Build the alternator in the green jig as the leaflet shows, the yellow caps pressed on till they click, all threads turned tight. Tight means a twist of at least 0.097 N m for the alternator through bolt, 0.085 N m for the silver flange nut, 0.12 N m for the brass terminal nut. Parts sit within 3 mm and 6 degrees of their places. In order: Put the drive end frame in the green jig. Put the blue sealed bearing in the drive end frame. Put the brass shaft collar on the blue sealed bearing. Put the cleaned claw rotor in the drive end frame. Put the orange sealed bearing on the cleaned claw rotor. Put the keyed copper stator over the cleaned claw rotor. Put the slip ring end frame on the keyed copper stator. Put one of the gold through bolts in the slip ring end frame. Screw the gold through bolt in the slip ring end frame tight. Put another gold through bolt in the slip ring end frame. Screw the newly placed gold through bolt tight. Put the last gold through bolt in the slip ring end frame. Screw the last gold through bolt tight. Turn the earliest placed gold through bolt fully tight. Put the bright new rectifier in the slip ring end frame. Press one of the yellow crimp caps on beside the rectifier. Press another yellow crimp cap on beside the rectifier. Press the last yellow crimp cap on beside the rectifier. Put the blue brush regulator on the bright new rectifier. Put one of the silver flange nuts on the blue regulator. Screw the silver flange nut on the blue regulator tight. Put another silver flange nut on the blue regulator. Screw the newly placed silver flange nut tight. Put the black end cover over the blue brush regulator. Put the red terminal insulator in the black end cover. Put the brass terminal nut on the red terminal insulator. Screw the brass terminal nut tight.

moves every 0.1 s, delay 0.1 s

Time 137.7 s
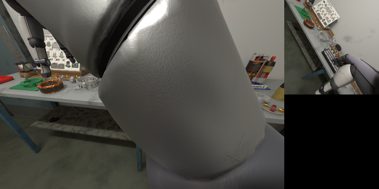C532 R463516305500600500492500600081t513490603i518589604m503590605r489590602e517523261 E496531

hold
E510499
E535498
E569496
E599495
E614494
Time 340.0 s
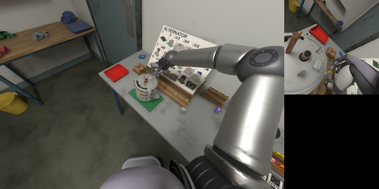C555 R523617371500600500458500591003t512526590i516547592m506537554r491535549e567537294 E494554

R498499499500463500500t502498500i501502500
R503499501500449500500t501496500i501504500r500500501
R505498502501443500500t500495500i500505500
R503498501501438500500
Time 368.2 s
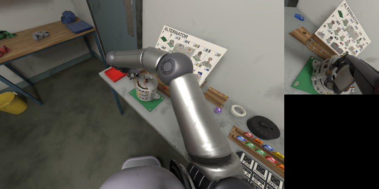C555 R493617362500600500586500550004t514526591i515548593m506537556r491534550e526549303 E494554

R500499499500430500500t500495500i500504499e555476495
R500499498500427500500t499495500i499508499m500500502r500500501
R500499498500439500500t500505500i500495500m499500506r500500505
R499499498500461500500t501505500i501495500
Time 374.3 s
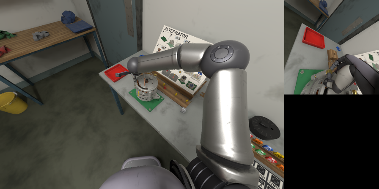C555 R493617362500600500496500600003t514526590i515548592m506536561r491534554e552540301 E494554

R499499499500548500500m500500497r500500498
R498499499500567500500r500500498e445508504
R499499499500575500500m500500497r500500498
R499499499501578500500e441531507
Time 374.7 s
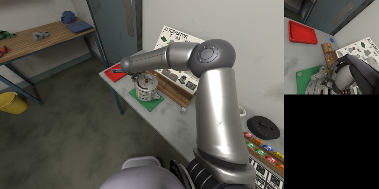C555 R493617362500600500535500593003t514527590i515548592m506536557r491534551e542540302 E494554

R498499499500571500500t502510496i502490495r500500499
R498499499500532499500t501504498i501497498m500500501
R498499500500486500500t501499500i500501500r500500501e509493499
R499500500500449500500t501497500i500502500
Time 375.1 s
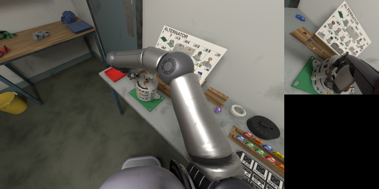C555 R493617362500600500590500544003t513527590i515548592m506536556r491534550e526549303 E494554

R500499499500433500500t500496500i499503499e552472495
R500499498500428500500t500496500i500504499
R500499498500431500500t500504501i500495500m500500506r500500505
R499499498500449500500t501500500i500495500e543495497
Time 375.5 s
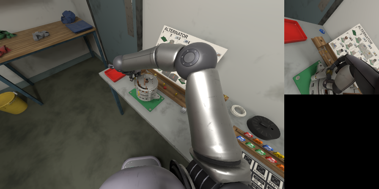C555 R493617362500600500548500588008t514523590i515551591m506536557r491534551e539541302 E494554

Rt500499500
Rt500501499
Rt501507498i502493496m500500498r500500498
Rt501512495i502489493m500500497
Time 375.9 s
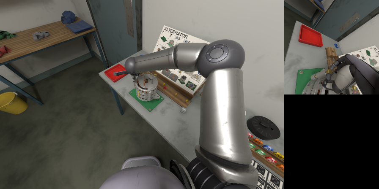C555 R493617362500600500505500600006t514523590i515548592m506536562r491534556e549540301 E494554

Rt502512495i503488492
Rt501512495i501487492m500500497r500500498
R499499499500504500500t502512495m500500497r500500498
R500499498500523500500r500500498
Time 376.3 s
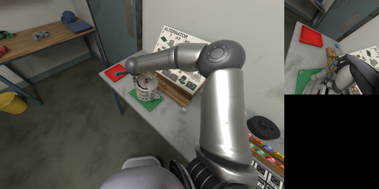C555 R493617362500600500505500600003t514527590i516548592m506536559r491534553e549540301 E494554

R500500499500545500500t502512494i503486491m500500497r500500498
R500500499500562500500t502511495i503487492r500500498e449510504
R499500498501570500500t501509495i502489493m500500497r500500498
R499500498501572500500t501511494i502488492r500501498e446530506
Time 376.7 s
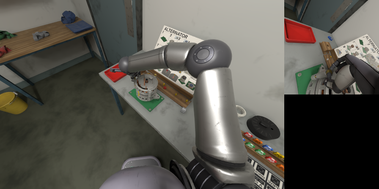C555 R493617362500600499541501591003t515526590i515548592m506536556r491534551e540540302 E494554

R498500498501566500500t501509496i502490494r500500499
R498499499500528500500t501503499i499496498m500500501
R498499500500484500500t501499500i497501500r500499501e511492499
R499499500500448500500t501498500i497503500r500500501
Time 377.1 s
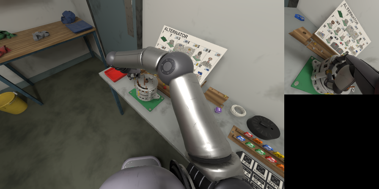C555 R493617362500600500590500543003t513526590i518547592m506536554r491534549e525549303 E494554

R500499499500433500500t501496500i499504500e552473495
R500499499500428500500t500495500i499504500
R499499498500431500500t500500501i500495499m499500507r500500506
R499499498500449500500t500500501e542495497
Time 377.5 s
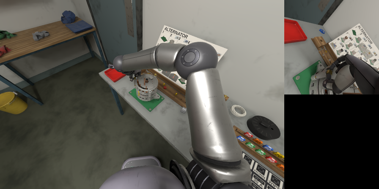C555 R493617362500600500548500588009t514523590i516551592m506536555r491534550e539541302 E494554

Rt500500501
Rt500502499i500498498m500501502r500500501
Rt501507497i502493495m500501499r500500498
R498499498500500500500t501512495i502489493m500500497
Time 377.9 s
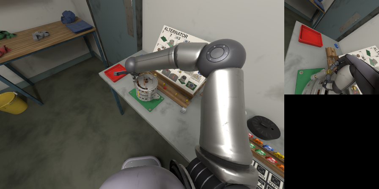C555 R493617362500600500505500600007t514523591i515548592m505536562r491534556e549539301 E494554

R499499498t501511495i502488492r500500497
Rt502511495i501487492m500500497
R499499498500504500500t502512495m500500497r500500498
R499499498500523500500i500487492r500500498
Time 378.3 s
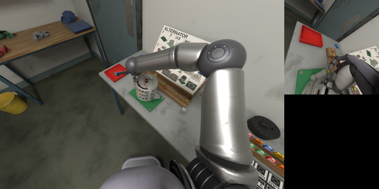C555 R493617362500600500504500600003t514527590i519547592m505536559r491534553e549540301 E494554

R500500498500546500500m500500497r500500498e463504503
R500500498500564500500r500500498
R499500498500571500500
R499500498501573500500m500501498r500501498e444529506
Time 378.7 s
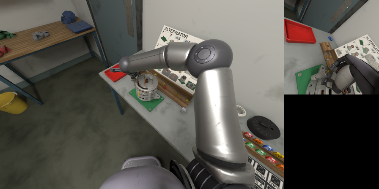C555 R493617362500600500541501591003t515526590i515547592m505537555r492534550e541540302 E494554

R499500498501566499500t501509496i502490494
R498500499500529499500t501503498i501496498m501500500r500499500
R499500499500485500500t501499500i500501500m500499501r500499501e510492499
R499500500500449500500t501498500i500502500
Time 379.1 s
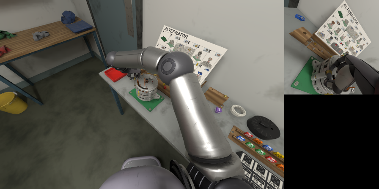C555 R493617362500600500590500544004t514526590i515547592m505537553r492534549e526549303 E494554

R500499499500433500500t500496501i499504500e552472495
R500499499500428500500t499495500i499504500
R499499498500431500500t499500500i501495499m500500508r500500506
R499499498500449500500t500501500e543495497
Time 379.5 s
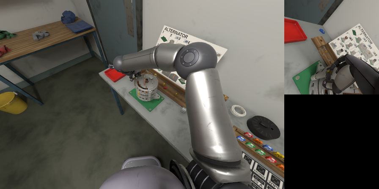C555 R493617362500600500548500588009t515522591i515551592m505536554r492534550e539541302 E494554

Rt500501500
Rt500502499i500498498
Rt501507498i501494496m500500499r500501499
Rt501511496i502490493m500500497r500500497
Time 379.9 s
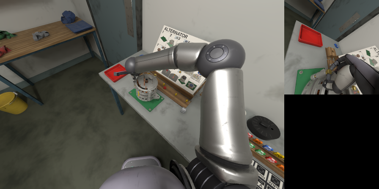C555 R493617362500600500505500600006t514523590i516548592m505536562r491534555e549540301 E494554

Rt501512495i502488492
Ri502486492m500500497r500500498
R499499498500504500500t501511495m500500497r500500498
R498499498500523500500i501486492r500500498
